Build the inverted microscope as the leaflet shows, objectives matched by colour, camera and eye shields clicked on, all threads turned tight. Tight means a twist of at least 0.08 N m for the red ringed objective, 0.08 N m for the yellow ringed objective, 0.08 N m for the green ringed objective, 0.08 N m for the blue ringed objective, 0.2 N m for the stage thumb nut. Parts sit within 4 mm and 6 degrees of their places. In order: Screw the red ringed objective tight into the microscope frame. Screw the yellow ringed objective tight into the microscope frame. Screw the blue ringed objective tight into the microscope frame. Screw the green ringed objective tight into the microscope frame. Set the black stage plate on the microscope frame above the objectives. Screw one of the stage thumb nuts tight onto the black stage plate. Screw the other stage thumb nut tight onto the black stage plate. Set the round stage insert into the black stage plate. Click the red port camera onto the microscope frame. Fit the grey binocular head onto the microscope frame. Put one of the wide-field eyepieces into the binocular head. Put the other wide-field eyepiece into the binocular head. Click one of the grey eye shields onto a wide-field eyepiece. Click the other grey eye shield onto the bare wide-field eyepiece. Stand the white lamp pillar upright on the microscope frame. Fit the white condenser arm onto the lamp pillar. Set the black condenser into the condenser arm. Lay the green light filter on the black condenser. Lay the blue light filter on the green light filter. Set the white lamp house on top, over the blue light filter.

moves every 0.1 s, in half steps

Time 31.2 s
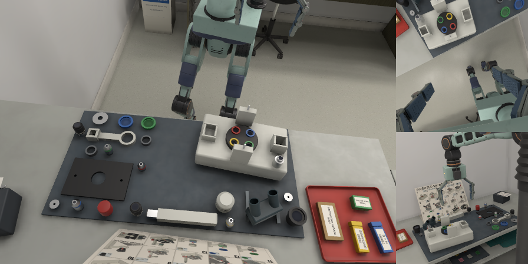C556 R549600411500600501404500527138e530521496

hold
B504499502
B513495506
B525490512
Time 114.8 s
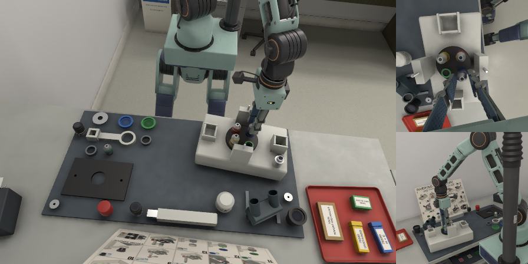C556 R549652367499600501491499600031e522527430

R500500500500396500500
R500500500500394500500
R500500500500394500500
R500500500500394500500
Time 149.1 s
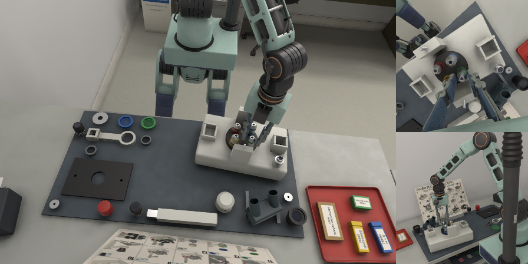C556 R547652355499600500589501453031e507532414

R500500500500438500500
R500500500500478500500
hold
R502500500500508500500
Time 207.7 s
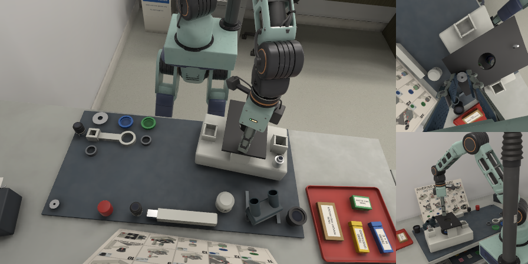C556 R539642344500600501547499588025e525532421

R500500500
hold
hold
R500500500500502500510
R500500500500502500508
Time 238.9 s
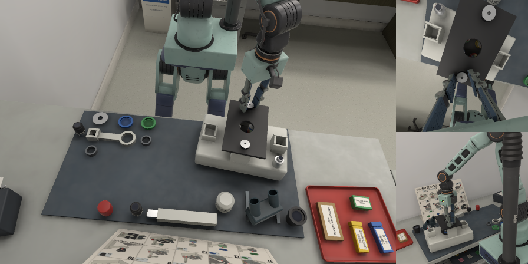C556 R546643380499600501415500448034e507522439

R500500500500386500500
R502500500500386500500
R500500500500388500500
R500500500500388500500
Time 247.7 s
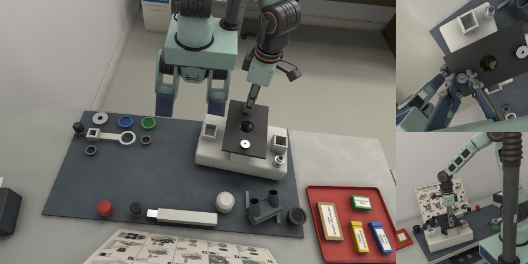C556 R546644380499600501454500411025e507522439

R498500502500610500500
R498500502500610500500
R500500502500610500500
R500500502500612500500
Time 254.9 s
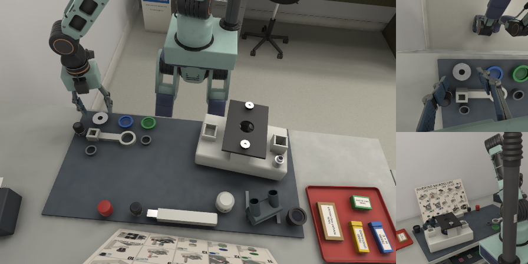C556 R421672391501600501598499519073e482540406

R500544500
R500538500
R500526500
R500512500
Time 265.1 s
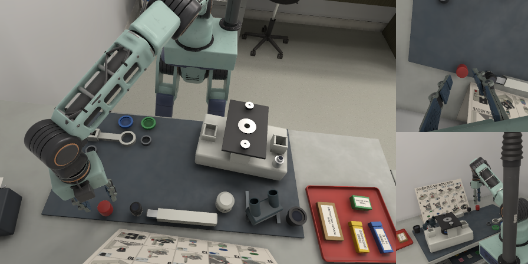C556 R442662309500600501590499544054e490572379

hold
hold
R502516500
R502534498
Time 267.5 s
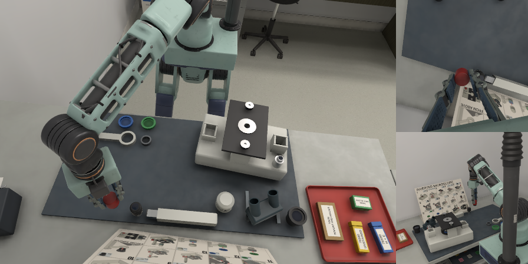C556 R452657310500600500586500551034e495566381

R594424517502482500500
R600432518502480500500
R606438520502478500500
R610444522502476500500
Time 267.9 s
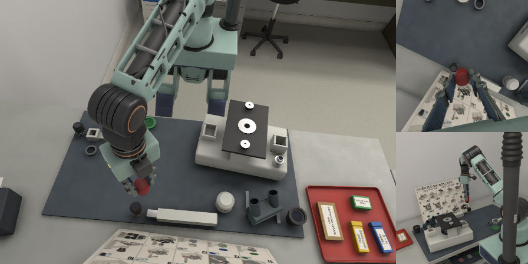C556 R474643314499600500577501564034e508552390

R610448522502474498500
R610452524502474498500e550464544
R612456525500474500500
R616462527500474500500
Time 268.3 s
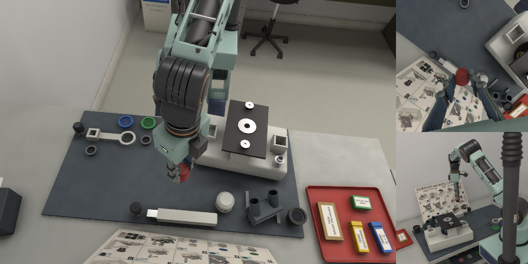C556 R499633319499600500563501578034e519543401

R614468527502474500500
R614474527502474500500
R617478529502474498500
R619484533502474498500
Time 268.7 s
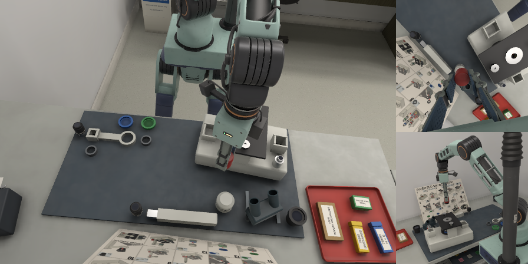C556 R525627325499600500546500589034e527538410

R615490535500476500500
R617500537500476500500
R615508539500478498500
R609524540502480498500
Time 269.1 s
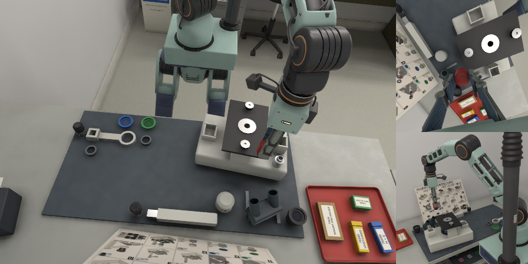C556 R550628334499600500530500596034e534537417

R603536540502482498500
R585552538500486500500
R561562531500488500500
R531558518
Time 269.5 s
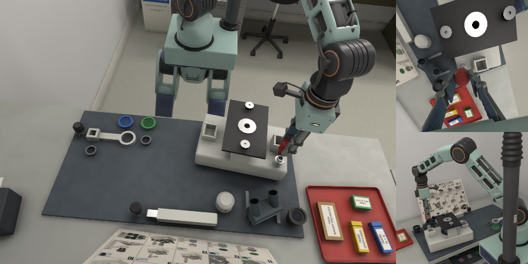C556 R567640341499600501519500598034e541539419

R508544505500498498500
R500522500
hold
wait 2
R500500500
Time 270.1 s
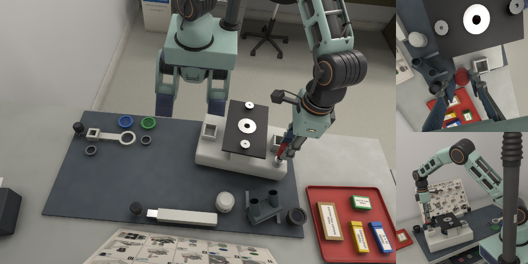C556 R567644341500600500519500598034e542540418

R500504500
R500506500500498502500
R500508498
R502508498
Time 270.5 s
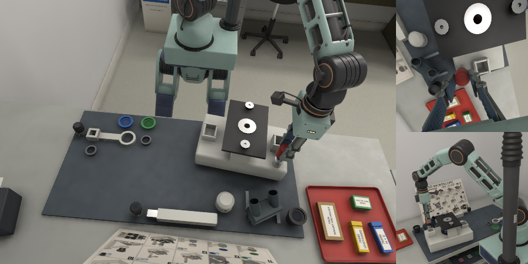C556 R567646341499600501518500598034e543541418

R500508500
R500508500
R500510500
R500510500
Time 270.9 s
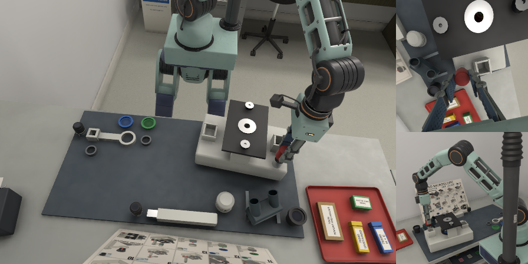C556 R567648341499600501518500598034e543541417

R500508500
R500508500
R500508500
R500506500
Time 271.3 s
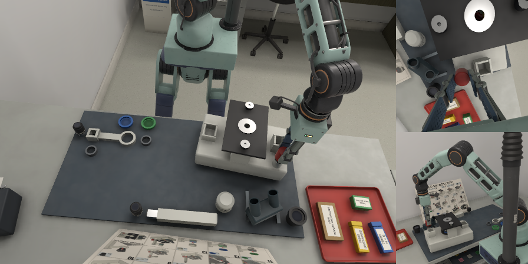C556 R567650341499600501518500598034e543542416

R500500500
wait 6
R500506500
R500512500
R500518500
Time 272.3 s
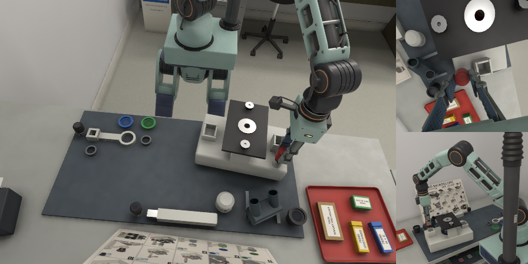C556 R567650341499600500518500598034e544542416

R500522500
R500528500
R500530502
hold
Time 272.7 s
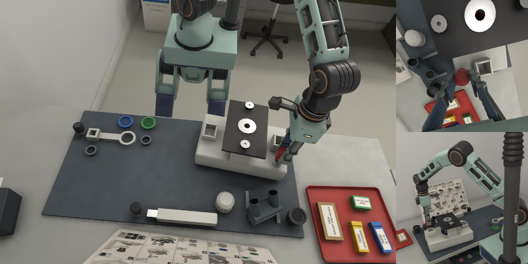C556 R567650341499600500518500598034e544542416

R500532500
R500534500
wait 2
R502504498
R500504500502500502516
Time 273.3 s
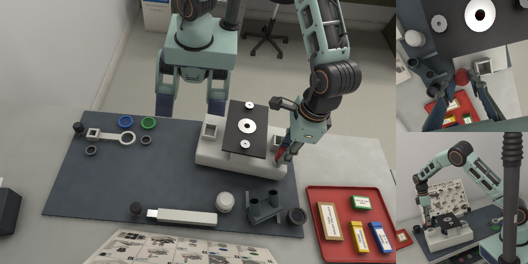C556 R567650341499600500518500598034e544542416

R500504502500500500500
hold
R500500500
hold
hold
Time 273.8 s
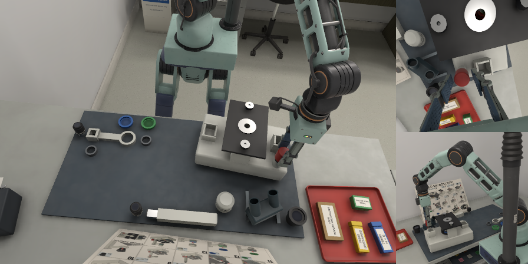C556 R567650341499600500518500598050e544542416

R500478500
R498454498500498500500
R495442488500480500500
R490448475502460500500
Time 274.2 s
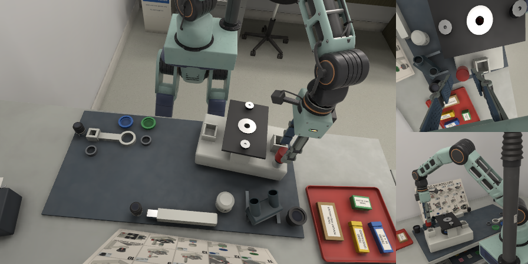C556 R567642340499600500512500599050e541540418

R485464457502442500500
R480480447500430500519
R480492445500424500500
R482500449500424500538
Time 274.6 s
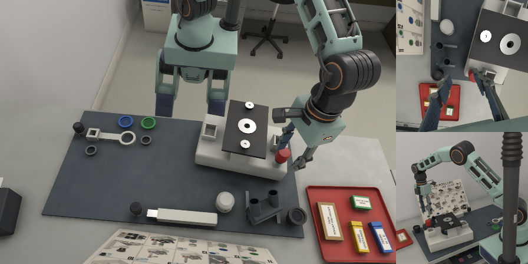C556 R563637330499600501462499593061e537543410

R482506453500424500500
R482510455500424500533
R482514455500424500500
R485520457500426500512
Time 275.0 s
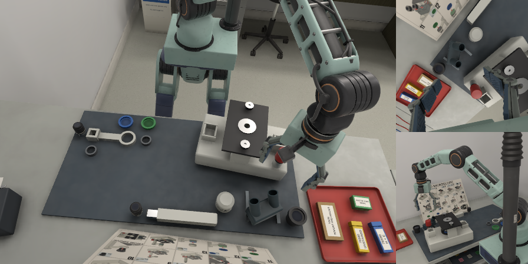C556 R559638321499600501422498562107e533549401

R485526459500424500500
R485534463500424498500
R488542469500426498500
R490550473498426500500
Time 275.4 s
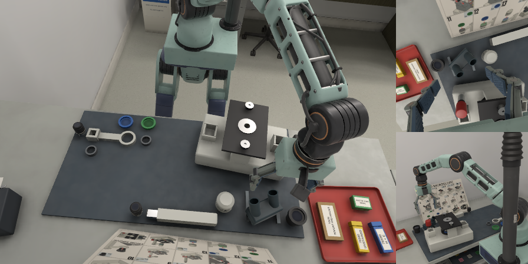C556 R556646311499600501400499502114e530557392

R494556480498432500500
R497558490500442500500
R498552494500464500500
R500540498500484500500
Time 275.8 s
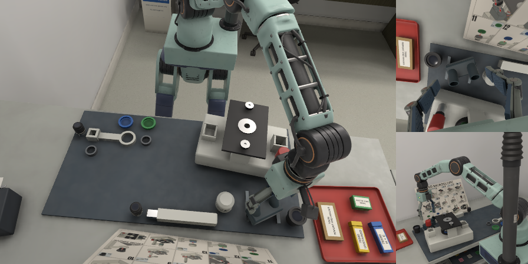C556 R555658309499600501408499461114e528562387

R500522500
hold
hold
hold
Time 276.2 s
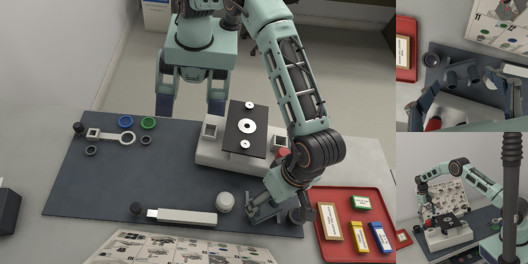C556 R555661309499600501409499459114e528563387

R500518500
R500534502500498500500
R500544502
R500544500
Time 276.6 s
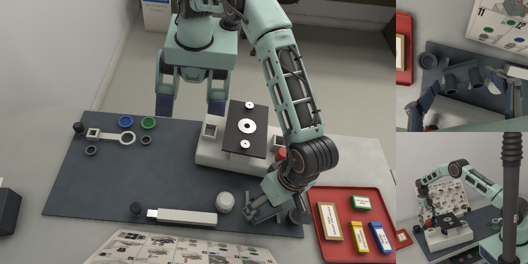C556 R555668309499600501409499458114e528566386

R498540500
R500528500
R500514500
hold
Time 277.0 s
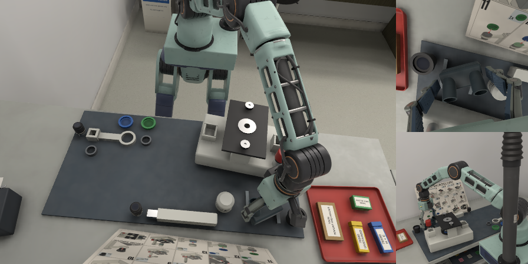C556 R555673309499600501409499458114e529568384

hold
R500500500498500498470
hold
R500498500500500500500
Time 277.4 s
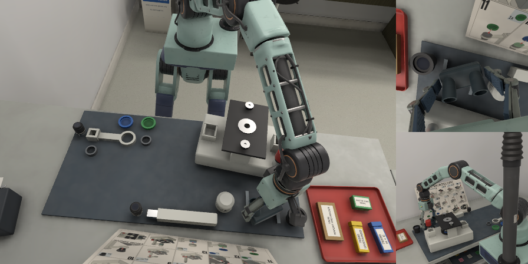C556 R555673309500600500409500458103e529567384

R500500500
hold
hold
hold
